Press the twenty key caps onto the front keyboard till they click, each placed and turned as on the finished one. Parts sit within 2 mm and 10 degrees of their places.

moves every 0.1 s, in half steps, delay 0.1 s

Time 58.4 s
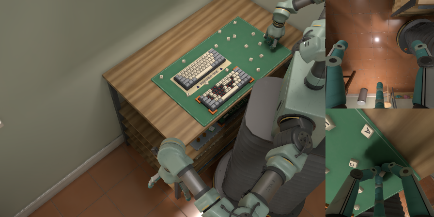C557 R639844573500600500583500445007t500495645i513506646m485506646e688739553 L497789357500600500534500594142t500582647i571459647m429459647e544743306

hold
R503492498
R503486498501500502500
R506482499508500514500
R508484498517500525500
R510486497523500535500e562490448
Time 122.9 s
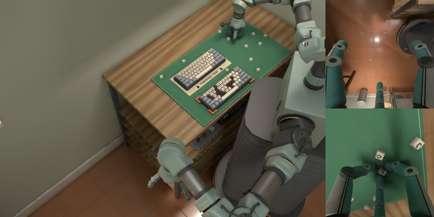C557 R590845591500600500522500598025t500481647i519511647m482510647e652761569 L497789357500600500534500594142t500582647i571459647m429459647e544744306

Rt500505500i495497500m505498500
Rt500505500i495497500m505498500
Rt500505500i495497500m505498500
Rt500505500i494497499m505497500
Rt500505500i498499499m500500499
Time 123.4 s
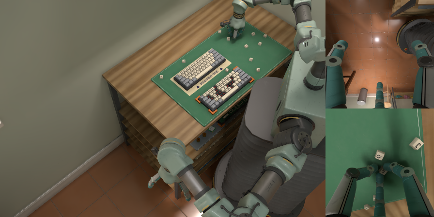C557 R590844591500600501521500598013t500488647i516509648m487507648e653761569 L497789357500600500534500594142t500582647i571459647m429459647e544744306

Rt500505500
Rt500505500m500501499
R503496498t500501499i496498498m503499499
R502476496t500502498i492496496m507497497
R499452491500502500500t500503497i490495496m509496496
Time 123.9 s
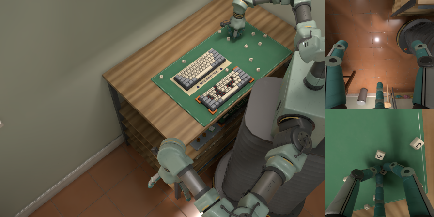C557 R590844591500600500522500598009t500494646i515508647m487507647e653761569 L497789357500600500534500594142t500582647i571459647m429459647e544744306

R487432470500506500500
R477430444500512500500
R463448408500518500500t500502499
R451472380500524500500e467490507
R444490359499526498500e448490510
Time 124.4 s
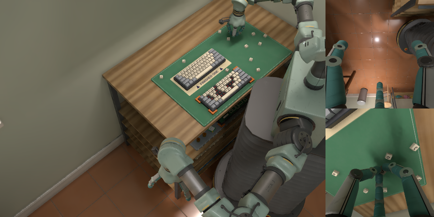C557 R584832578500600501531500595007t500494645i514506647m487506646e653759569 L497789357500600500534500594142t500582647i571459647m429459647e544744306

R440496352499528498500e430492511
R441498351500530500500e416496507
R441498351498530501500e404498503
R441498351498530501500e388496498
R441498351498530501500
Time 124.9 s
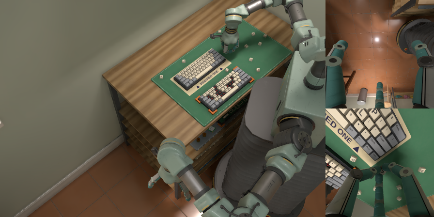C557 R571832545500600500550500586007t500494645i514506647m487506646e635758570 L497789357500600500534500594142t500582647i571459647m429459647e544744306

R440498350500530500500
R440498350500530500500
R441498351500530500500i491498496
R443498358498530501500
R451504376498526501500
